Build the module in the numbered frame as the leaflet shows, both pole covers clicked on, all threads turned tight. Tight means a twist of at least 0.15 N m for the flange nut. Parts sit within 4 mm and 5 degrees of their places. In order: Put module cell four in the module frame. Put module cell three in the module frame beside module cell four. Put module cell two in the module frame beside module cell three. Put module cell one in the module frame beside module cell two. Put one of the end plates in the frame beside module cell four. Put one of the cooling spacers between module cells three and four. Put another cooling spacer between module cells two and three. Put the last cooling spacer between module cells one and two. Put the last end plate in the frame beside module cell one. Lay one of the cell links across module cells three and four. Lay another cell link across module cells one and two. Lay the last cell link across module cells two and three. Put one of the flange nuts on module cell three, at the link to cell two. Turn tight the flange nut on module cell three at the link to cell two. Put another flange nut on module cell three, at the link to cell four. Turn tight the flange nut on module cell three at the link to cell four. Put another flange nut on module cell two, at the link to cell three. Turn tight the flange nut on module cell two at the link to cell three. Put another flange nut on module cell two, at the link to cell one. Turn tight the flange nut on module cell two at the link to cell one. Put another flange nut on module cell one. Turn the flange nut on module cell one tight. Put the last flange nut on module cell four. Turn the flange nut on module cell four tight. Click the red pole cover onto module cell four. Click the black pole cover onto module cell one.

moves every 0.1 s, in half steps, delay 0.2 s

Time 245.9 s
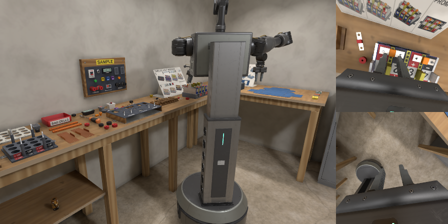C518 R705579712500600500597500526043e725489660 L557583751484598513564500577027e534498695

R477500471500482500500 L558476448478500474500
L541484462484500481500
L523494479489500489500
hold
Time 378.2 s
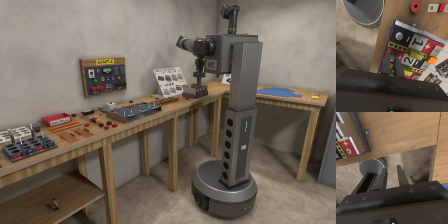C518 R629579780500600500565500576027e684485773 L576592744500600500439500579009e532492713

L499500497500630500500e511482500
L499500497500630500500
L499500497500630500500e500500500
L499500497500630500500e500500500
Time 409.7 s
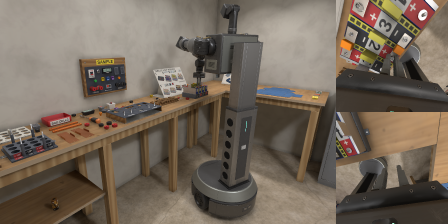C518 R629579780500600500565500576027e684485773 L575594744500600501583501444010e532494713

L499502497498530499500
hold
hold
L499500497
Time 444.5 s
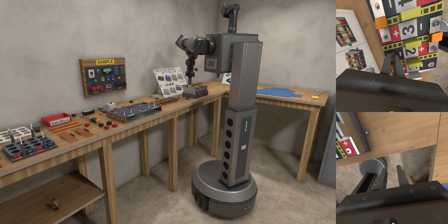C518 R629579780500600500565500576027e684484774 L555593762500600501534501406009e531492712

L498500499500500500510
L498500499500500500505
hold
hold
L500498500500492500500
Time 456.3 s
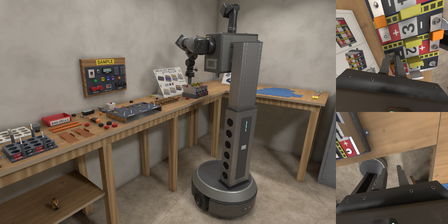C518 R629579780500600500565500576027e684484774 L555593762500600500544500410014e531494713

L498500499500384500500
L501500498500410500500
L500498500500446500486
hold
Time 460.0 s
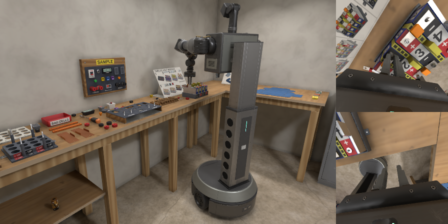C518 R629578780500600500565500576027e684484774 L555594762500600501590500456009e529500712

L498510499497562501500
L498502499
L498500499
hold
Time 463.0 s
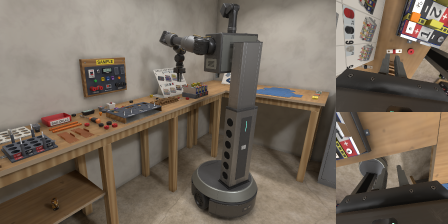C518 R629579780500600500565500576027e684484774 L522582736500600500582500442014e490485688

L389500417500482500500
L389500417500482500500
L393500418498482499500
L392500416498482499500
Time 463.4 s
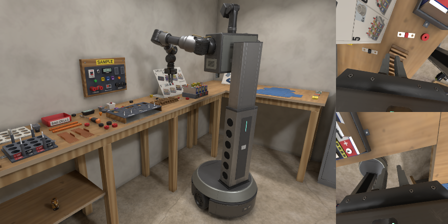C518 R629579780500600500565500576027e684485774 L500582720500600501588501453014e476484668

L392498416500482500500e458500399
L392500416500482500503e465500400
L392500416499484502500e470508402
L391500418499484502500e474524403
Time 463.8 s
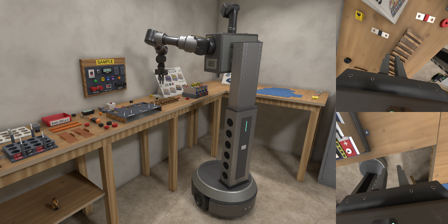C518 R629579780500600500565500576027e684484774 L479582704500600501593500464014e467485648

L391498418499482502500
L389500417500482500500
L390500415500482500500
L392500416500482500500
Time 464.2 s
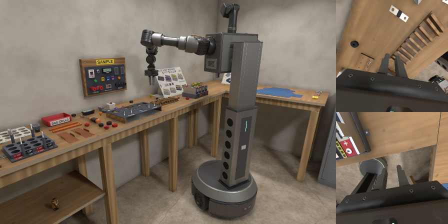C518 R629579780500600500565500576027e684484774 L458582688500600500597500475017e463489631

L393500418499482502500
L397504422499484502500
L420526440499488502500
L448550462499492502500
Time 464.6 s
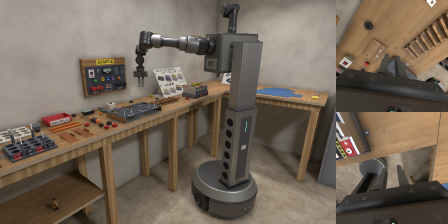C518 R629579780500600500565500576027e684484774 L437582672500600501599500486017e462491620

L476570484499496502500e497538512
L491576496e497548512
L500578500
L500578500
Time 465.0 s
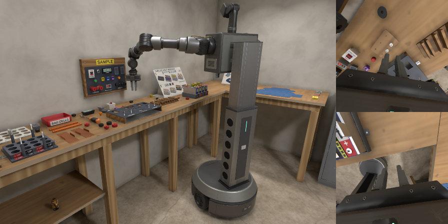C518 R629579780500600500565500576027e684484774 L428592665500600500600500491017e461498621

L500568500
L500560500
L502536501
L502516501
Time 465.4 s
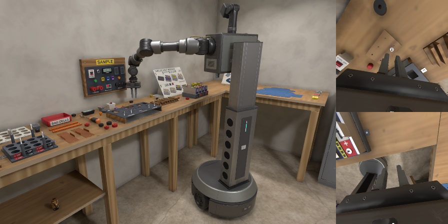C518 R629579780500600500565500576027e684485774 L428606665500600500600500491017e461505625

hold
hold
hold
hold
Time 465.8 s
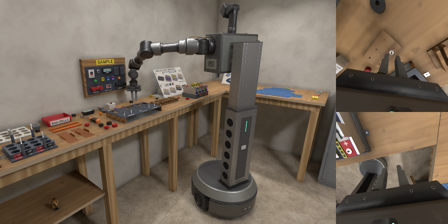C518 R629579780500600500565500576027e684485774 L428609665500600500600500491017e461506625

hold
hold
L499498502
hold
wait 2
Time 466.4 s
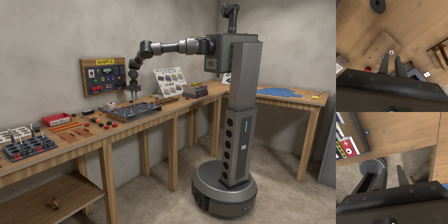C518 R629579780500600500565500576027e684485774 L428609666500600500600501491017e461506625

L499518502500498500500
L497536503
L497542501499498497500
L499534502
L500518500500498500500
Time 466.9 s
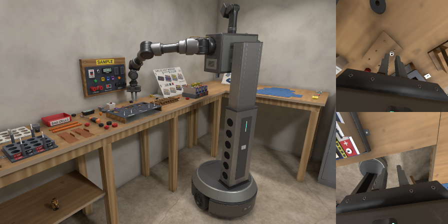C518 R629579780500600500565500576027e684485774 L427613666500600500600500492017e462510628

hold
hold
hold
L500500500500500500483
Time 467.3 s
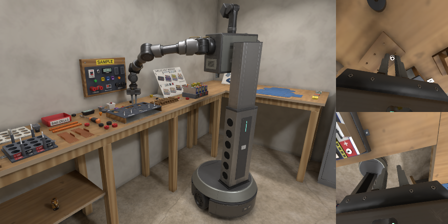C518 R629579780500600500565500576027e684485774 L427617666500600500600500493017e462511629

hold
hold
hold
hold
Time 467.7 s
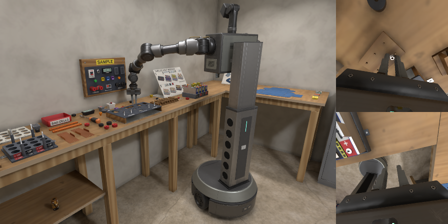C518 R629579780500600500565500576027e684485774 L427617666500600500600500493010e462511629

hold
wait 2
L500474500
L502446501
L507416505500496500500
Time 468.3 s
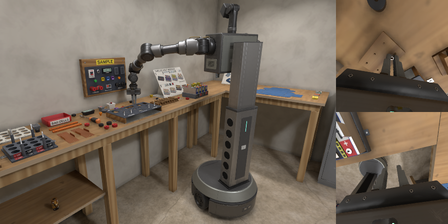C518 R629579780500600500565500576027e684485774 L427614666500600500600500493009e462510629

L521404513500486500500
L547406534500466500500
L575422554498444499500
L598450572498426499500
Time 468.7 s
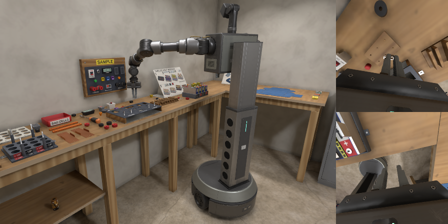C518 R629579780500600500565500576027e684485774 L433597670500600501600500507009e461502623

L612470581499416497500e502488538
L617484584499414497500
L617486584501412498500
L617488584500410500500e509490575
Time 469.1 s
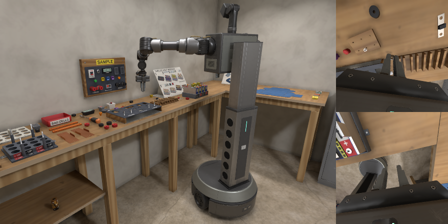C518 R629579780500600500565500576027e684485774 L451591683500600500586500551009e462499628

L616488583500410500500e513482585
L617486585498412499500e522476601
L616486583498412499500e526482601
L617486584500412500500e537476607
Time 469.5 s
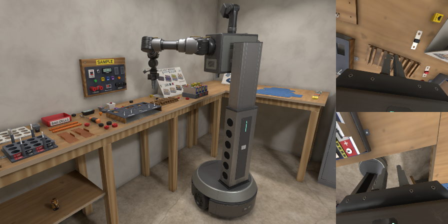C518 R629579780500600500565500576027e684485774 L473589699500600500543500590009e464497644

L617486584500410500500e543482608
L616486583500412500500e551486609
L616484583501410498500e559482605
L616486583500410500500e566484604
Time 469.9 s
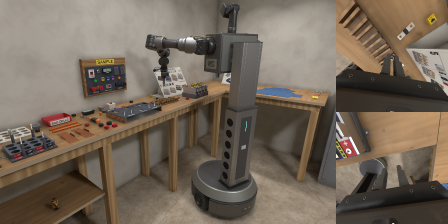C518 R629579780500600500565500576027e684484774 L495586715500600500487500599009e472493665

L616486583500410500500e579480605
L616486583500412500500e587486601
L615486585500412500500e593484595
L614486582500412500500e598492589
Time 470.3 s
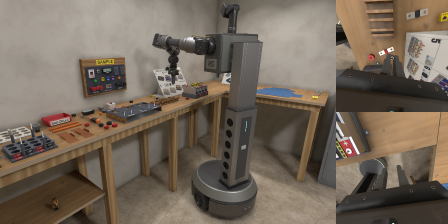C518 R629579780500600500565500576027e684484774 L520583733500600500429500570009e487490685

L609486578502416501500e594500576
L599494570502426501500e591500564
L584506559500436500500e582502552
L552526538500458500500e559516536
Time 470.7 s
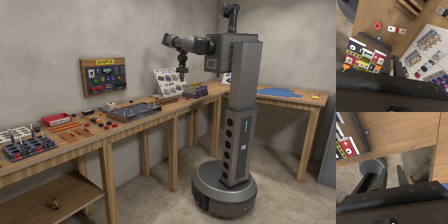C518 R629579780500600500565500576027e684485774 L541582748500600500403500525009e505489701

L522542515e524528516
L502538501
hold
hold
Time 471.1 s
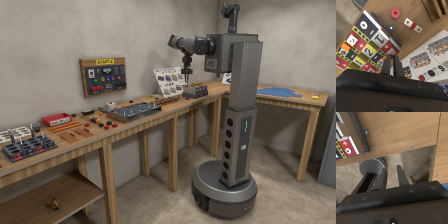C518 R629579780500600500565500576027e684485773 L545588751500600499401500512009e513493706

hold
hold
hold
hold
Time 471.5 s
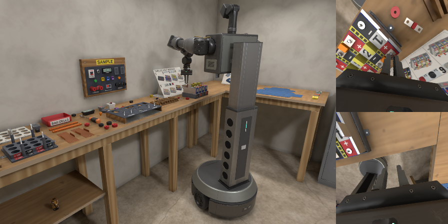C518 R629579780500600500565500576027e684485773 L545588751500600500401500512009e513493706

hold
hold
hold
hold
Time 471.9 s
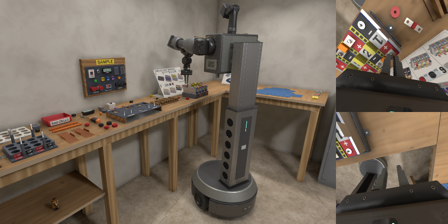C518 R629579780500600500565500576027e684485773 L545588751500600500401500512009e513493706

hold
L503508499
L505514498
L505520498
L503520499
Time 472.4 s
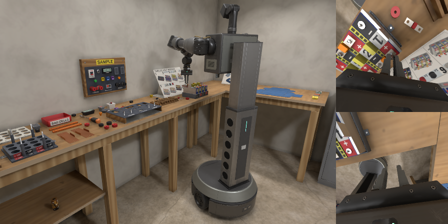C518 R629579780500600500565500576027e684485773 L546589751500600500401500512009e513494706

hold
hold
L501502498
hold
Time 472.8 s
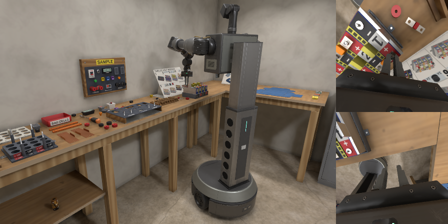C518 R629579780500600500565500576027e684485773 L546592751500600500401500512009e514496706

hold
L501502498501546498500
L501500498501594498500
L501500498500626500500e512466503
L501500498500628500500
L501500498500630500500
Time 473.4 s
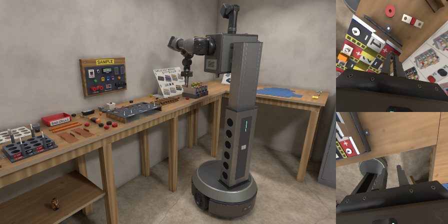C518 R629579780500600500565500576027e684485773 L546592751500600500418500557009e515493706

L501500498500628500500
L501500498500630500500
L501500498500628500500e507490503
L501500498500628500500e500496500
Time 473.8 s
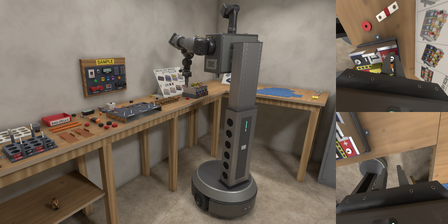C518 R629579780500600500565500576027e684485774 L546592751500600500489500599009e518488707

L501500498500628500500e501506503
L501500498500628500500e498502499
L501500498500630500500e502500501
L501500498500630500500e500500500
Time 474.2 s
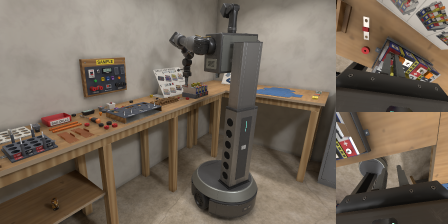C518 R629579780500600500565500576027e684484774 L546592751500600500558500581009e518487707

L501500498498630499500e500500500
L501500498500628500500e498500499
L501500498500628500500e500502500
L501500498500628500500e500500500
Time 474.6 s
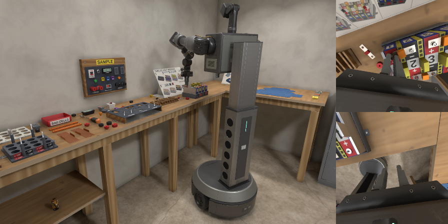C518 R629579780500600500565500576027e684484774 L546592751500600500600500510009e518487707

L501500498498628499500e502498501
L501500498500630500500e500500500
L501500498500620500500e500502500
L501500498500582500500
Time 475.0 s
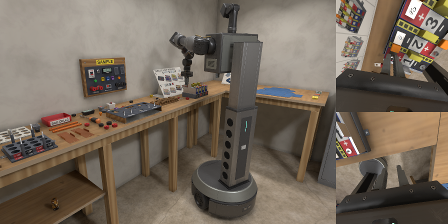C518 R629579780500600500565500576027e684484774 L546592751500600500565500424009e518487707

hold
hold
hold
L501500498500500500510
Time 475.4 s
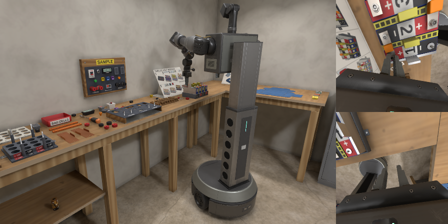C518 R629579780500600500565500576027e684485774 L546592751500600501534501406009e518487707

L501500498500500500505
hold
hold
L499500502500492500500
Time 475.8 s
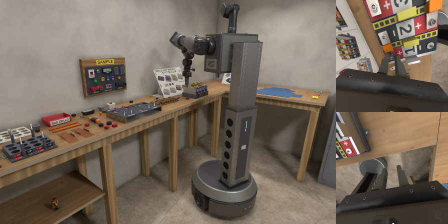C518 R629579780500600500565500576027e684485774 L546592751500600501534501406014e518487707

L500498500500450500500
L498496499500404500500
L499494497500374500500
L498494499500366500500
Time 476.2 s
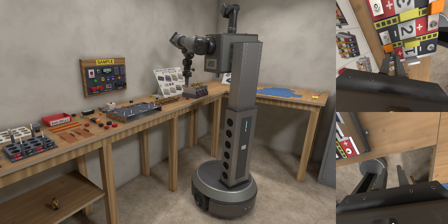C518 R629579780500600500565500576027e684485774 L546592751500600501551501414014e517489707

L500498500500364500500
L500500500500364500500
L500500500500366500500
L500500500500366500500e496514499
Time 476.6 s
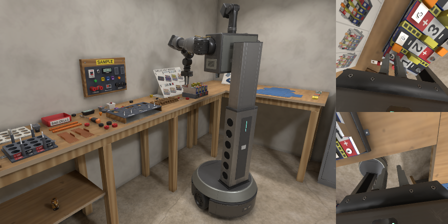C518 R629579780500600500565500576027e684485774 L546591751500600500600500497014e513495706

L500500500500364500500e500504500
L501500498500366500500e500500500
L501498498500366500500e498500499
L500500500500364500500e500502500
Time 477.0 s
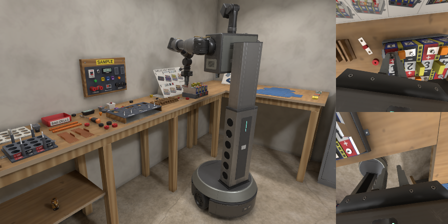C518 R629579780500600500565500576027e684484774 L546591751500600500574500568014e513498706

L500500500500364500500e502496501
L500500500500364500500e500504500
L501506498500366500500e502500501
L500508500498366499500
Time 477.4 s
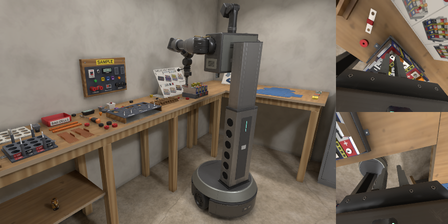C518 R629579780500600500565500576027e684485774 L546591751500600501494499600014e513498706

L500508500500364500500e499508502
L500504500500370500500e497508501
L498500499500396500500e500492500
L501500498500428500486
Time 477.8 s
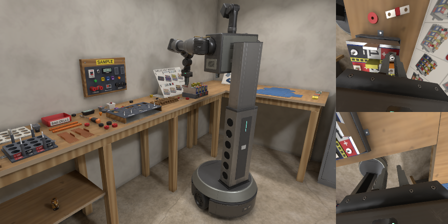C518 R629579780500600500565500576027e684484774 L546592751500600500418500558014e513499706

L500498500500460500500
hold
hold
L500500500500508500500
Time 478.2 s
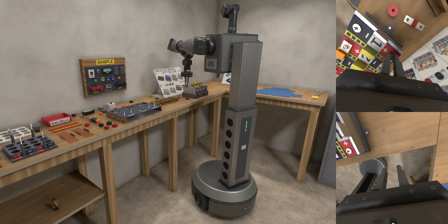C518 R629579780500600500565500576027e684485774 L546592751500600500401500517009e513499706

L502500501500548500500e501484503
L502500501500592500500
L502500501500620500500
L502500501500626500500e512464503
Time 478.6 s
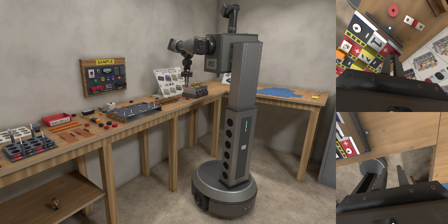C518 R629579780500600500565500576027e684484774 L546592751500600500406500534009e513497706

L503500499501626498500
L503500499501626498500
L503500499500626500500
L503500499500628500500
